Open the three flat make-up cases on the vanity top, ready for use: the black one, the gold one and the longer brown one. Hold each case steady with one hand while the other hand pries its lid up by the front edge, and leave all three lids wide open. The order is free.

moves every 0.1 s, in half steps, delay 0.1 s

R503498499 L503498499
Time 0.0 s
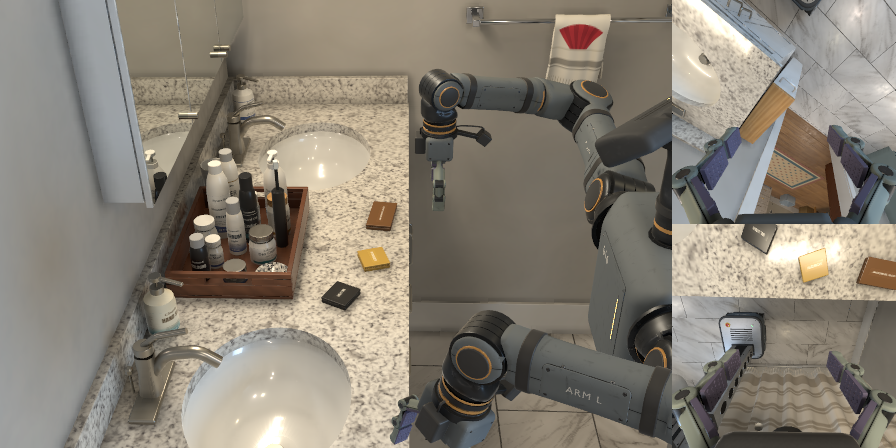C534 R540724607500600500507500600106e615689629 L517715424473596505554519418106e604660383

R503496499e500496500 L503496499
R504486500e499492502 L504486498e499486502
R504474500e497484501 L503474499e500476500
R503460499e500462500 L503460499e500460500
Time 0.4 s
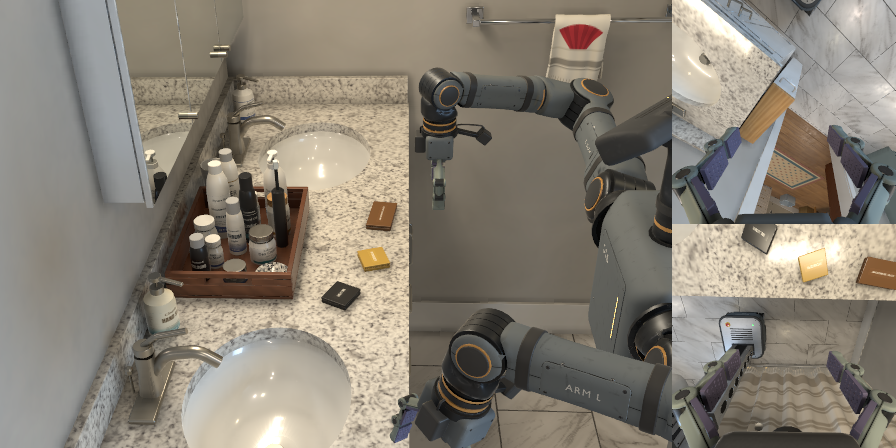C534 R540723607500600500507500600106e615688629 L517714424473596505554519418106e604659383

R503446499e504436498 L503446499e501444503
R503434499e509406494 L504434498e502432508
R503430499e511400490 L504432498e504428509
R504432500e507408493 L503434499e504430509
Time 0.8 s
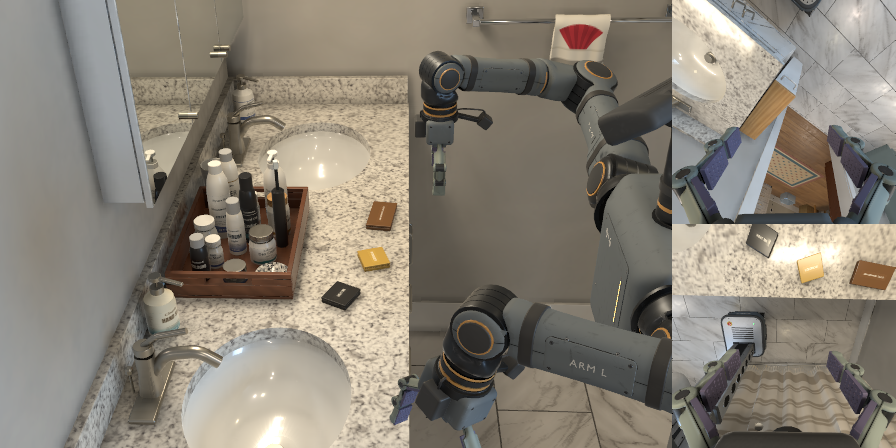C534 R540713607500600500507500600106e616678628 L517704424473596504554519418106e605651384

R503438499e503428495 L503440499e501436506
R503444499e501440498 L501442498e499442502
R503444499e500444500 L501444498e499444502
R503446499e500444500 L503444499e499444502
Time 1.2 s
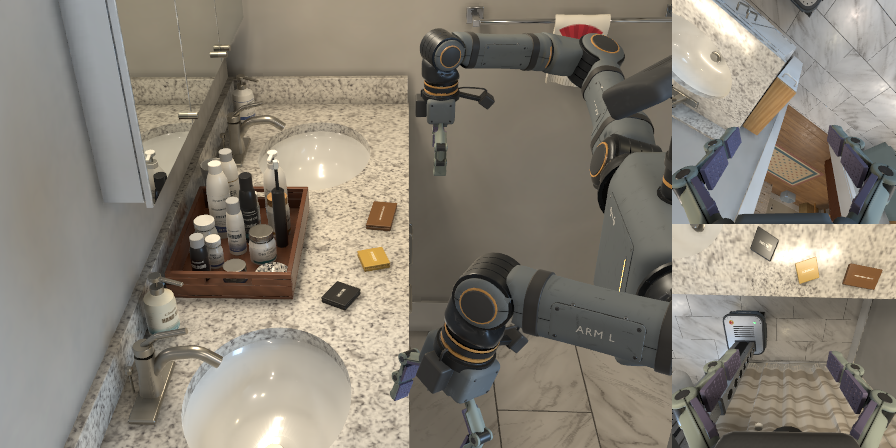C534 R540703607500600500507500600106e617664628 L517694424473596505554519418106e605640385

R503444499e500446500 L503446499e499444502
R503446499e499448502 L503446499e498446499
R503444499e499448502 L503446499e498446499
R503442499e500442500 L503442499e499442502
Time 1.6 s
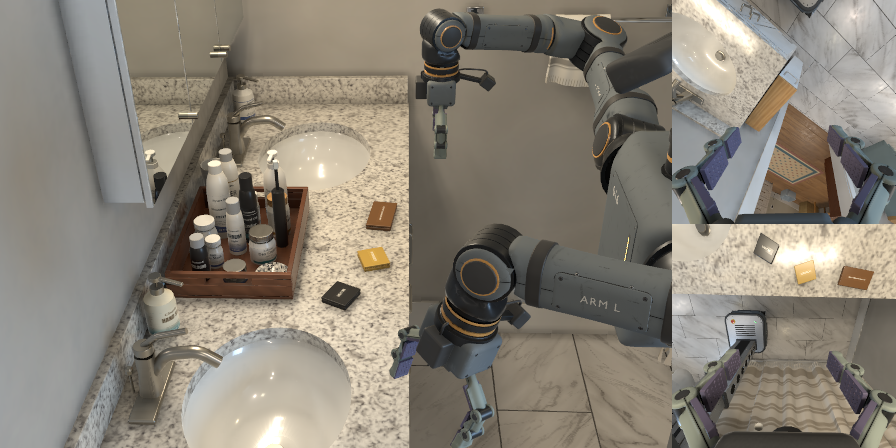C534 R540694607500600500507500600106e617655628 L517685424473596505554519418106e605631385

R503442499e500442500 L503442499e499442502
R506442499e500442500 L503442499e499442502
R506446499e499454502 L504446498e498448499
R504456500e491482506 L504456498e495458492
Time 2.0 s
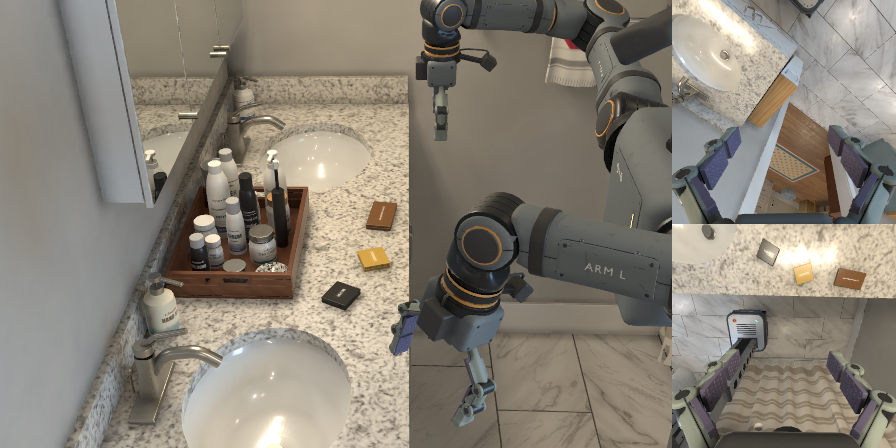C534 R540684607500600500507500600106e616646628 L517675424473596505554519418106e605621384

R503470499e489502507 L504468498e494472491
R503484499 L503484499
hold
hold
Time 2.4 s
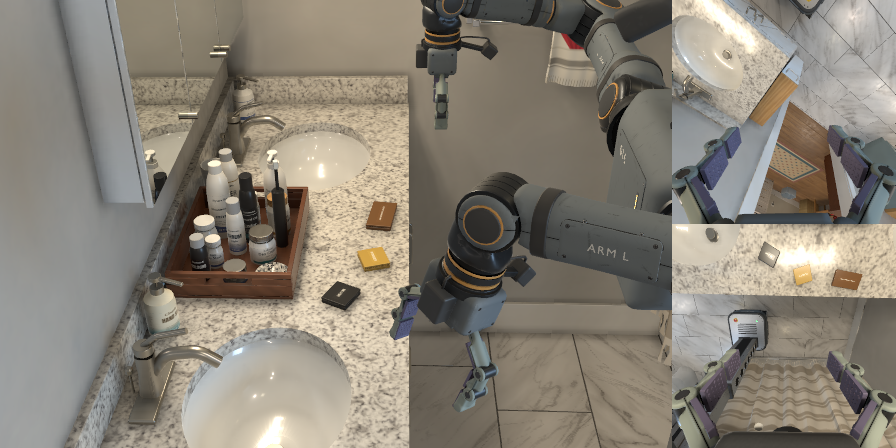C534 R540679607500600500507500600106e615644629 L517670424473596505554519418106e604616383

hold
hold
hold
L500500500502500501500
L496504502504500500500
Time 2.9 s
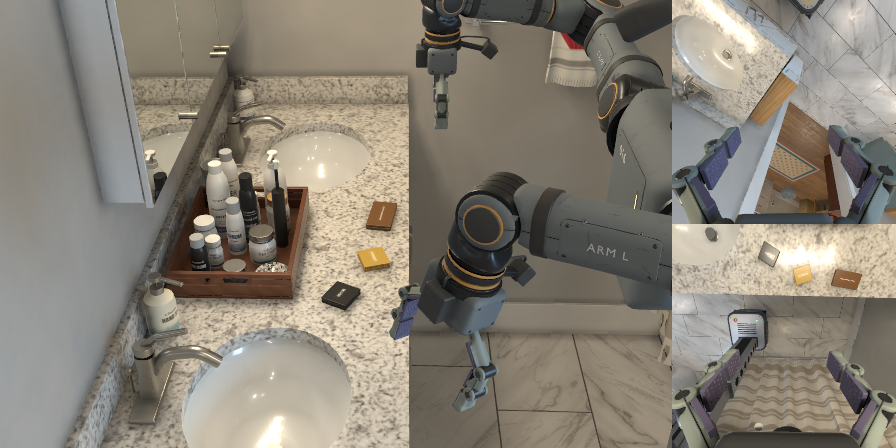C534 R540679607500600500507500600106e615644629 L517670424473596505554519418106e604616383

L492510505509502501500
L490516508514502500500
L485522512519502500500
L483528515523502501500
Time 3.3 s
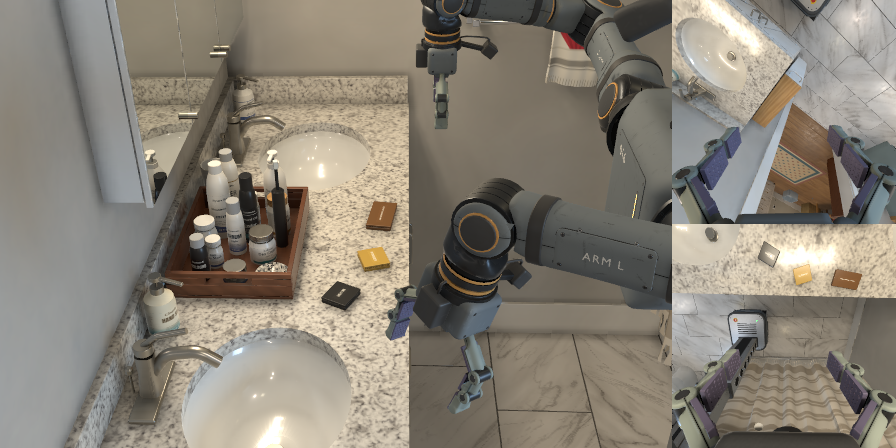C534 R540679607500600500507500600106e615644629 L516672425473596509554523419106e603619381

L479534518528500501500
L476540523531500500500
L474546526533500500500
L474550531536500499500
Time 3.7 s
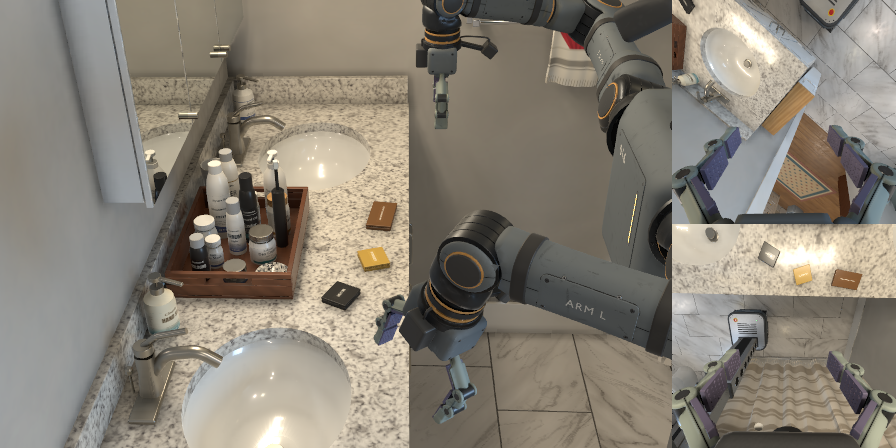C534 R540679607500600500507500600106e615644629 L512678428474593524553535423106e598631376

L474556538540498500500e469626482
L474562541543496499500e469642490
Re499504502 L476566546545494496500e474650500
L476570549546492494500e478648512
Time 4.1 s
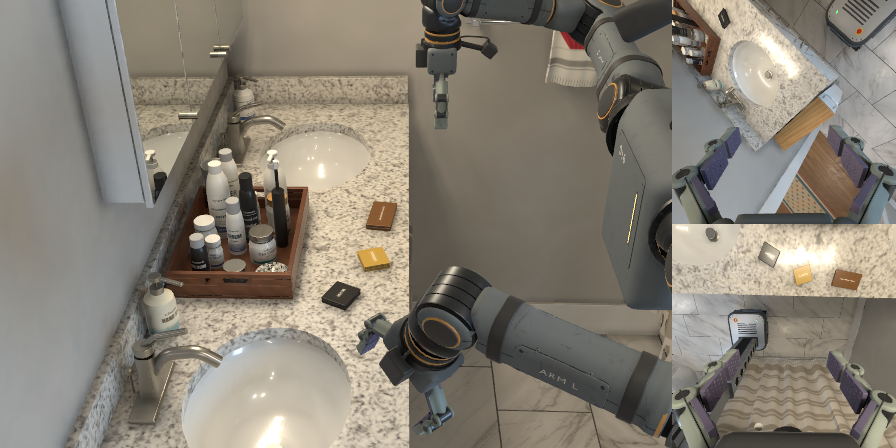C534 R540679607500600500507500600106e615643629 L506689435475584547555553435106e592656373

L478574557549492493500
L481578564550490492500
L484580570551488490500
L486580571550488489500
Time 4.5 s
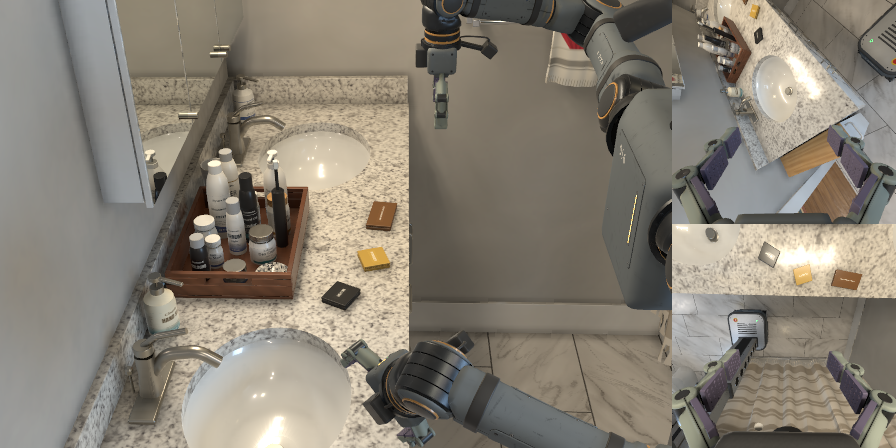C534 R539679607500600500507500600106e615644629 L502700444476571566560565453106e590676377

L484580570548486488500
L479580567548484488500
L480582570547484485500
L482582576546486484500
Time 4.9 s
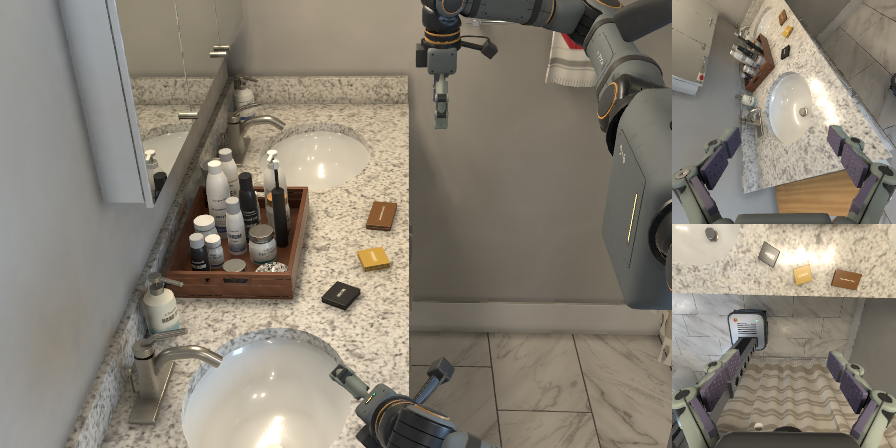C534 R540679607500600500507500600106e615644629 L499714456475551582568570478106e591700390

L488580587544488483500
L494576596542488482500
L500572602540490482500
L503566604537492483500
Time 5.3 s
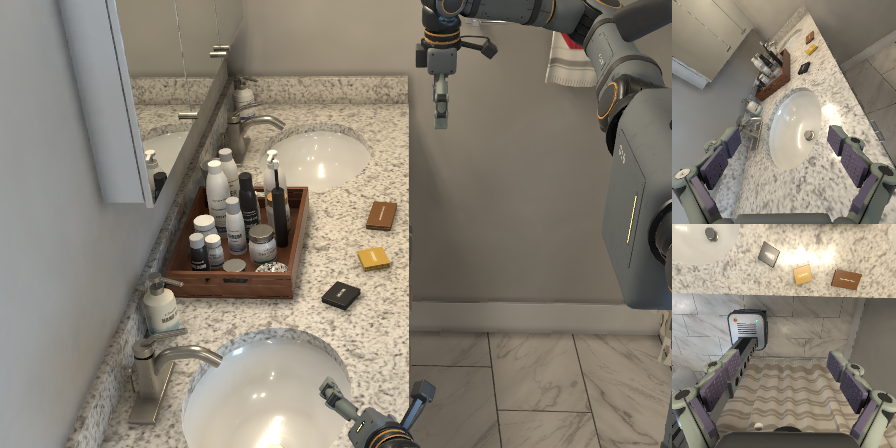C534 R540679607500600500507500600106e615644629 L496728470472529591575566502106e593718410

L508558607534494484500
L511548606531498484500
L514540606528500485500
L517530601526500486500
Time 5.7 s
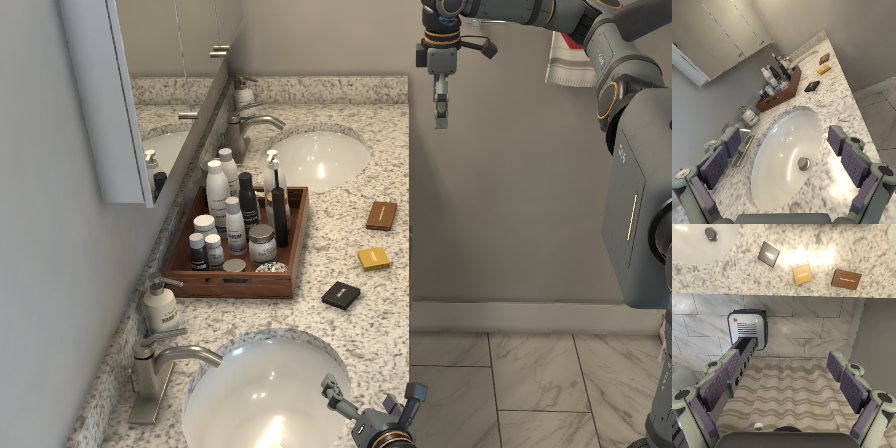C534 R540679607500600500507500600106e615644629 L497739489471512595581555518106e595727430

L519522593522500488500
L518514580519502488500
L517508567515502491500
L515502552511502493500
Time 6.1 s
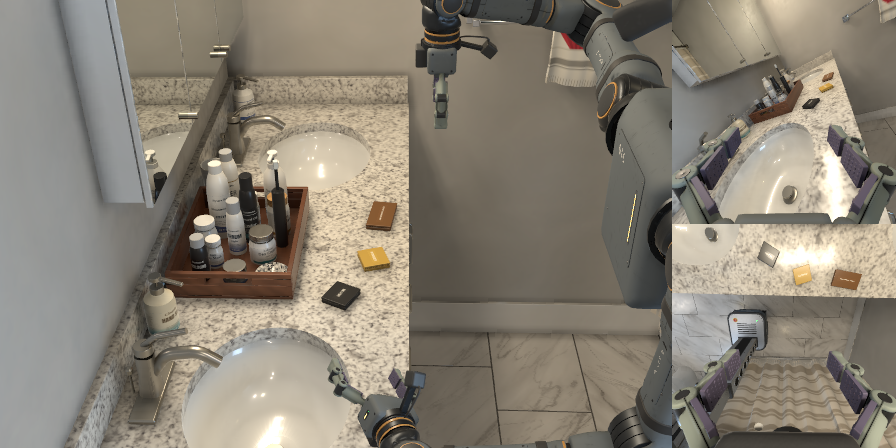C534 R540679607500600500507500600106e615644629 L499744506471500596585545525106e596729445

L511502535508502495500
L507500519
hold
L502498501
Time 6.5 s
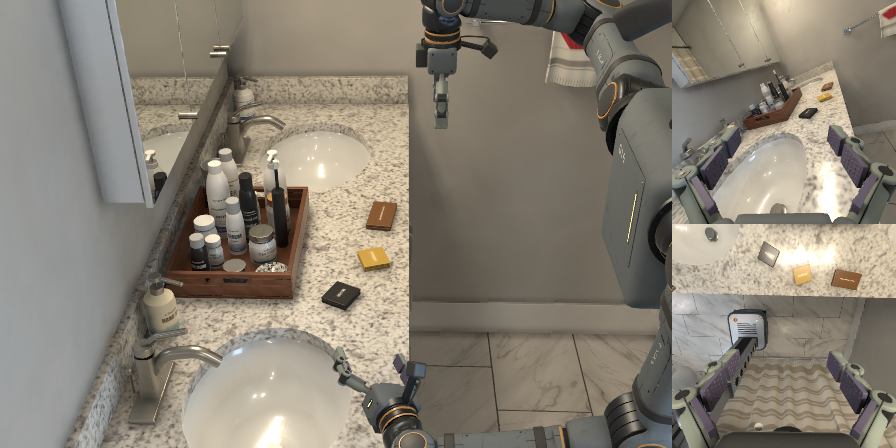C534 R540679607500600500507500600106e615644629 L501745513472496596587541527106e596729451

hold
hold
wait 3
L503496495
hold
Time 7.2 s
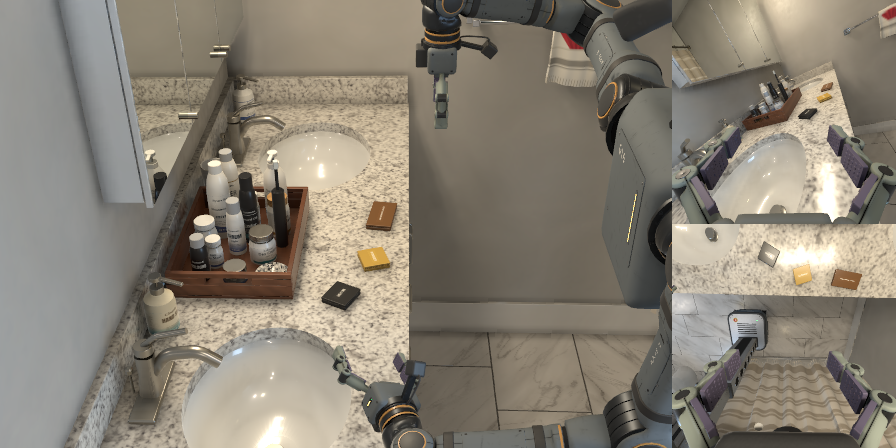C534 R540679607500600500507500600106e615644629 L501745514472496596587541527106e596729452

hold
hold
R492500509500508504490 L504498498502500501478
R478504524501516510500
R461508539500526514500e488544504
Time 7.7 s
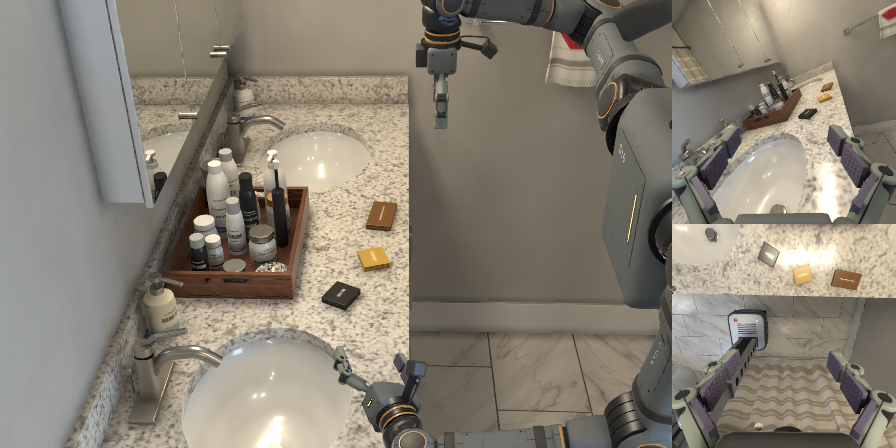C534 R539679608500600500508500600106e615644629 L501745513472496596587541527105e596729451

R452512550500534519500e486540503 L501498498500500500500
R446516558501540522500e485538502
R445520565501542522500
R447522568501544522500
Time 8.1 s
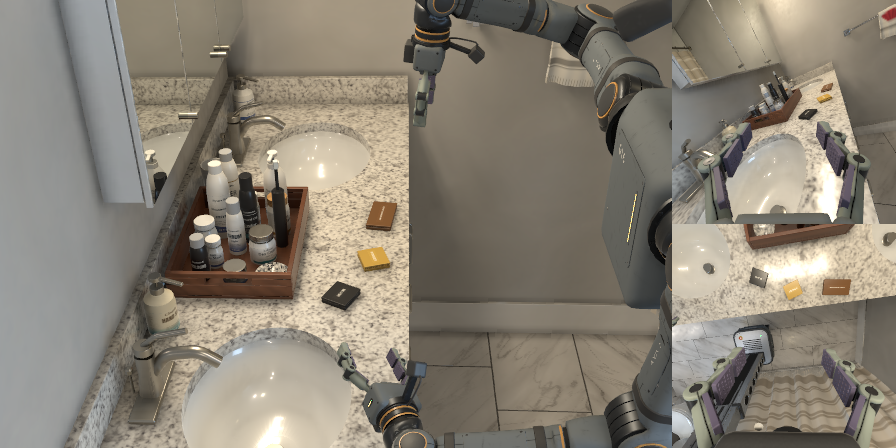C534 R531682616490600500526502597096e613650629 L501745513472496596587541527084e596729451

R449526569500546519500e481552500
R453532570501548517500e473564497
R455536571499548516500e471572493
R458544570500548514500
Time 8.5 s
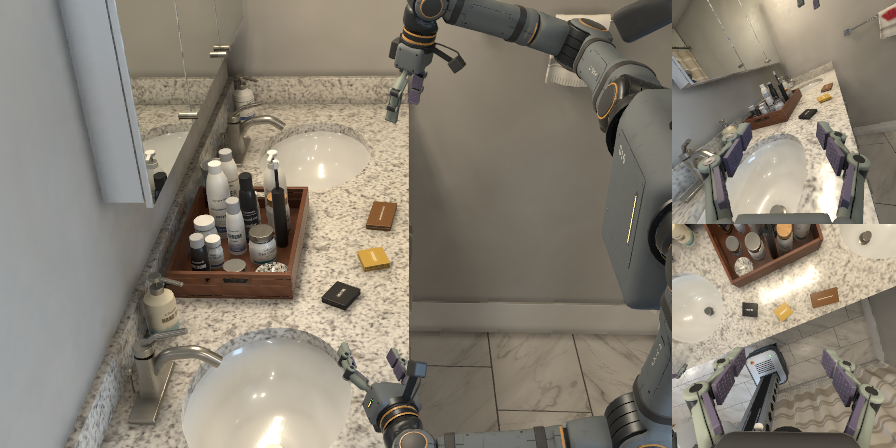C534 R522686628480598504550507586096e610658629 L502744513472496596587541527084e596729451

R463548569500548514500
R467554567500548512500
R474560567501550510500
R477566563500550507500
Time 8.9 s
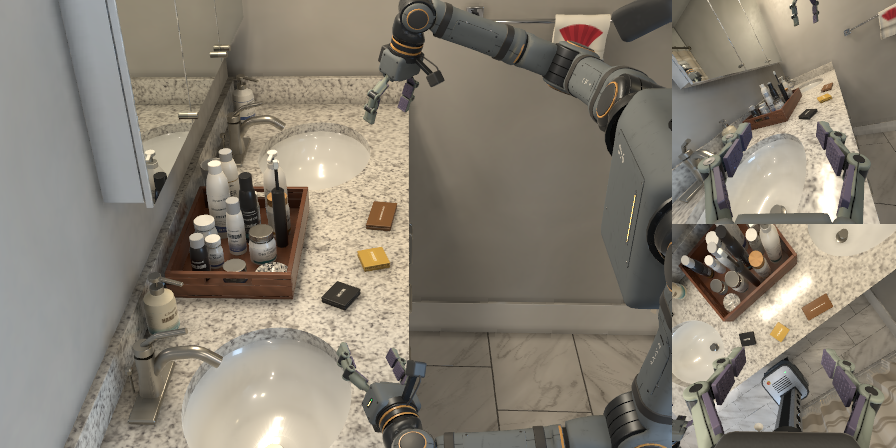C534 R515694640475596509571512569096e606668628 L501745513472496596587541527084e596729451

R480574561501550506500
R484582556501550503500
R489588552502550501500
R493596545503550499500
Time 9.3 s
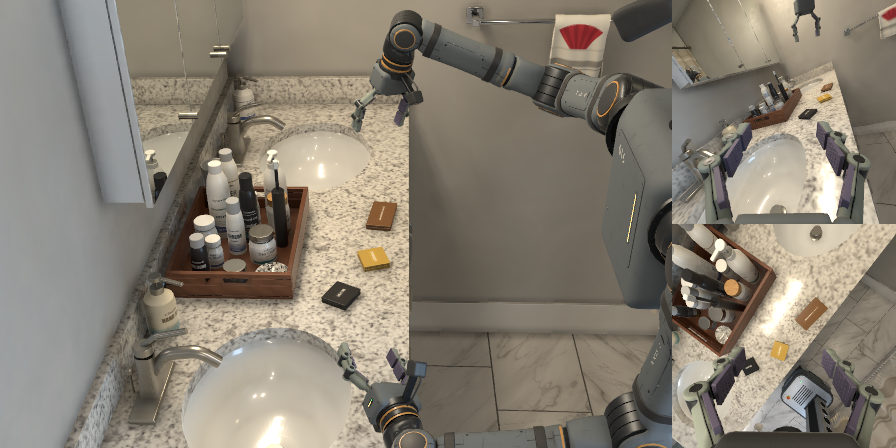C534 R511709653476596516589516542096e599681623 L501745513472496596587541527084e596729451

R499602539504550498500
R504612531505550496500
R507618523507548493500
R512626510506548490500
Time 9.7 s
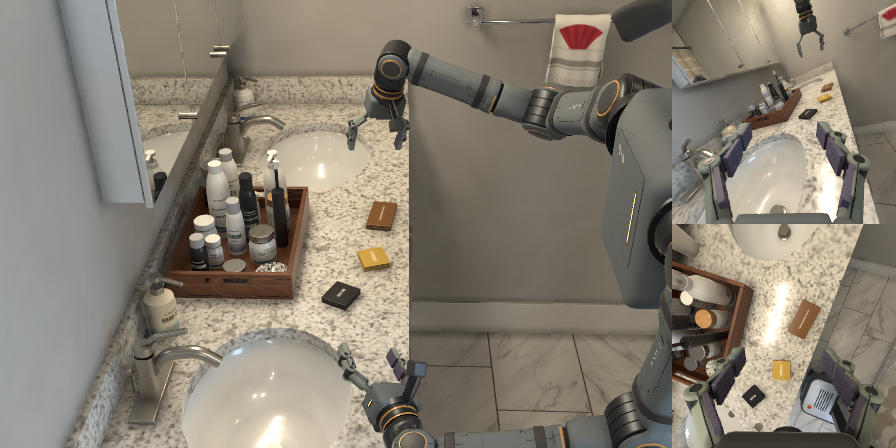C534 R510724659482596522597514518096e595688619 L501745513472496596587541527084e596729451

R514632500509546486500
R519630488510542485500
R521620478511536486500
R519598474510528488500
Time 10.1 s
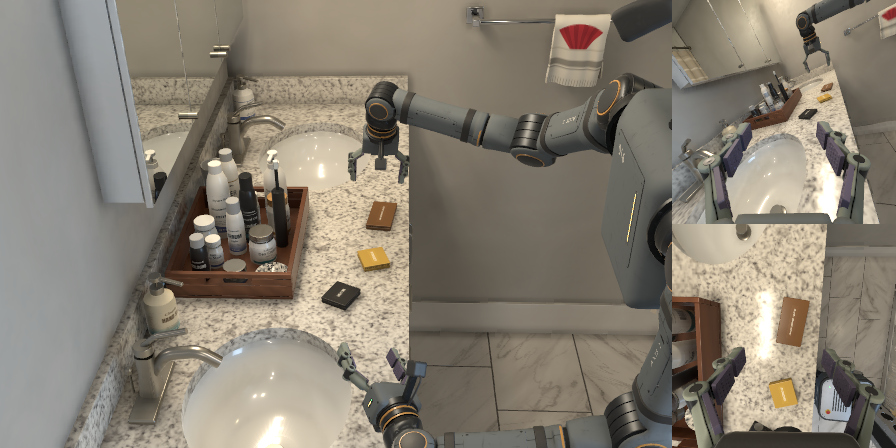C534 R512750660498596529599505489096e587700608 L501745513472496596587541527084e596729451

R517576473509520489500
R512544481507512493500
R507520488
hold
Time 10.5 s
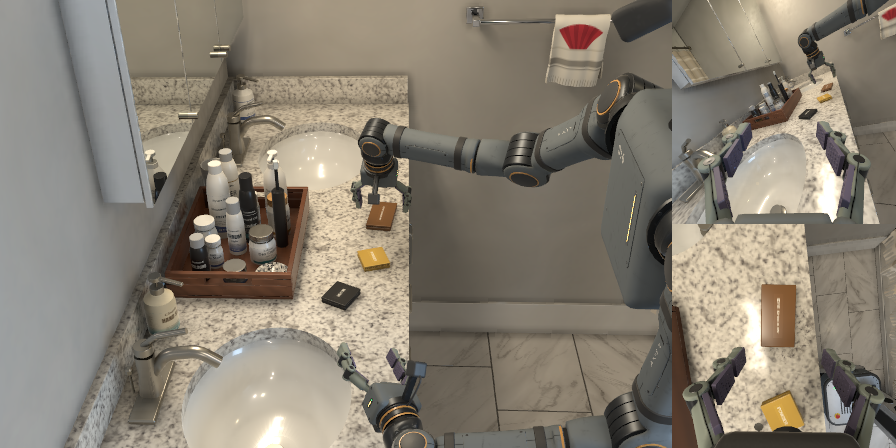C534 R514762657507594533598500478096e584704603 L501745513472496596587541527084e596729451

hold
hold
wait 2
R504494498
hold
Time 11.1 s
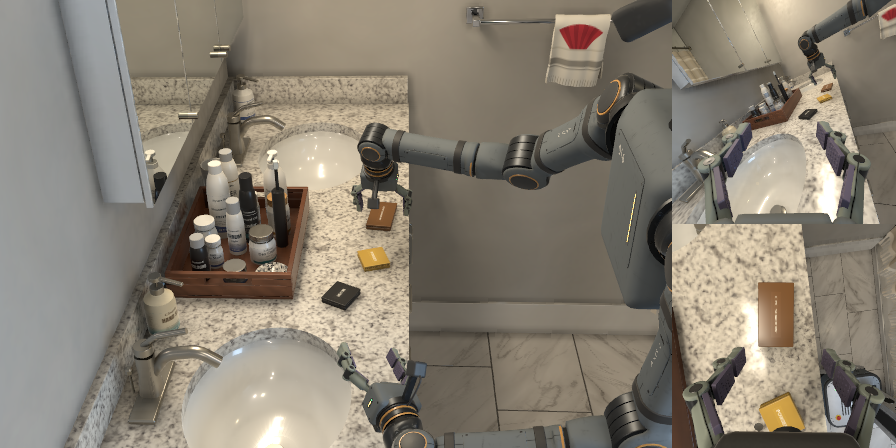C534 R515762656508594533597500477096e584704603 L501745513472495596587541527084e596729451

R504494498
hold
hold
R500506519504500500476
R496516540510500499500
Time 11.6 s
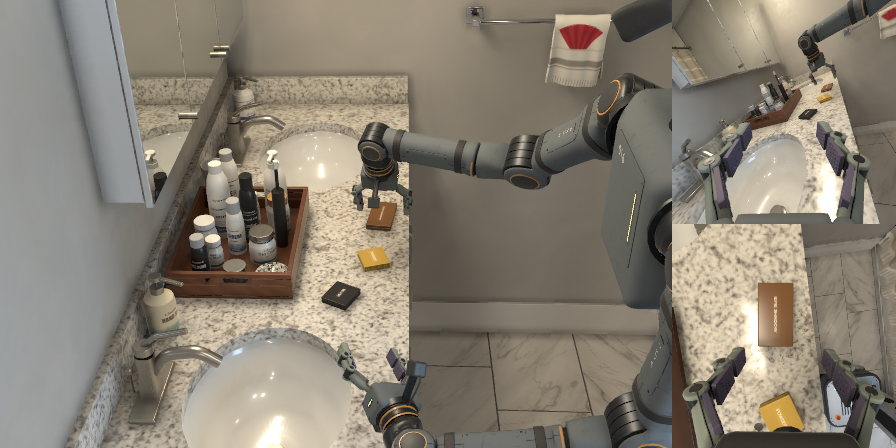C534 R515762657508594534597500477096e584704603 L501744513472495596587541527084e596729451

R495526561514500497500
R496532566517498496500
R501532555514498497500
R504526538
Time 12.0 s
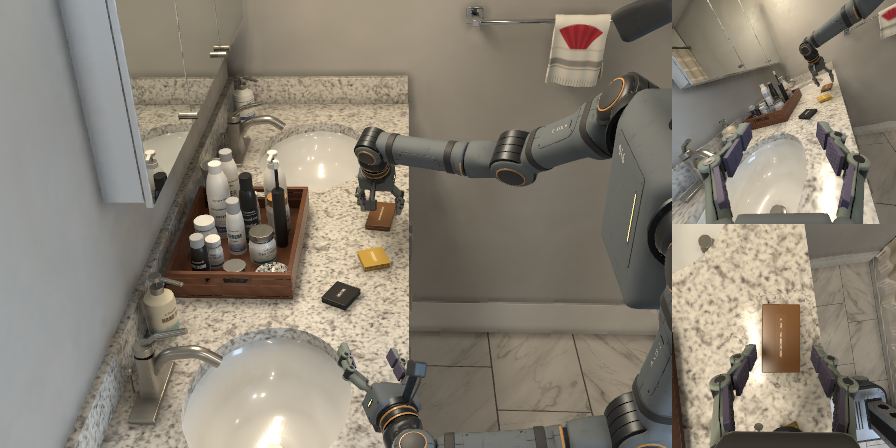C534 R514767667509591540597500477072e578701601 L501745513472496596587541527084e596729451

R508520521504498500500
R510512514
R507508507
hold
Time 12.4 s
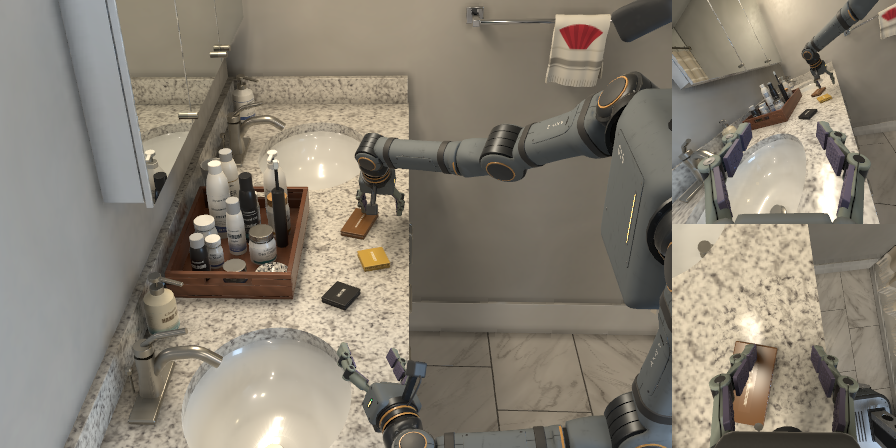C534 R514771671509590542598500478072e573698601 L501744513472496596587541527084e596729451

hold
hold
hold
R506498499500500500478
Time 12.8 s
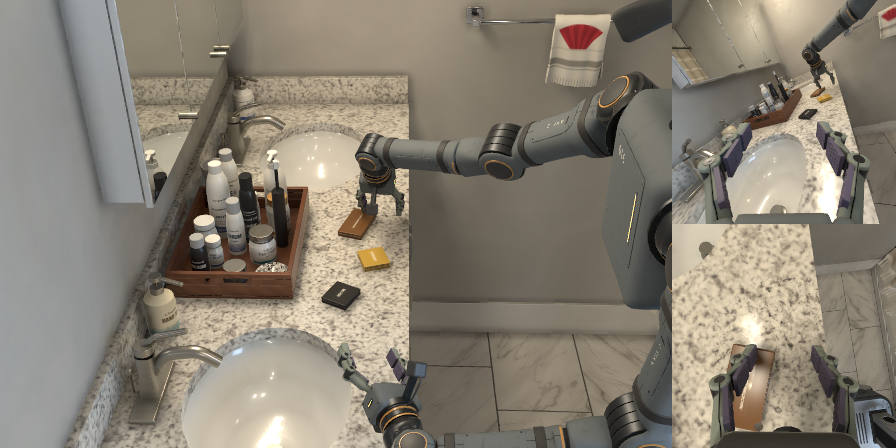C534 R514771672509590543598501479072e572697601 L501745513472495596587541527084e596729451

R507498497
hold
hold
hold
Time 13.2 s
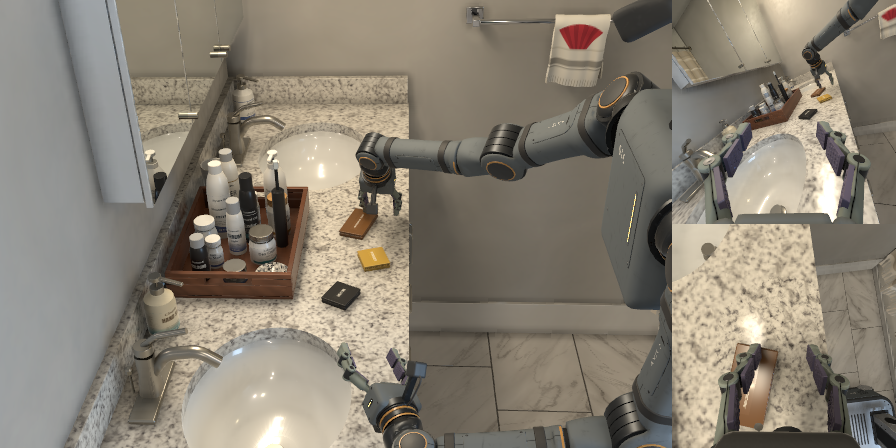C534 R514771672508590543598502479055e573697601 L501744513472495596587541527084e596729451

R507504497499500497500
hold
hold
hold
